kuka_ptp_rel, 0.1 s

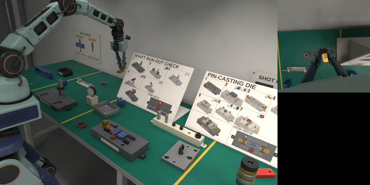R joints -19 53 -13 61 15 53 -15, 722 168 163, 24 9 -97, 35 -94 0, 19. Torso joints 369. Base. Camera -123 -914 601, 62 66 -42, 75 -67 5

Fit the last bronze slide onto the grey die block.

PTP_REL {A1 -0.82, A2 -3.50, A3 -1.95, A4 5.55, A5 1.10, A6 -0.40, A7 1.74}
GRIP(9.5)
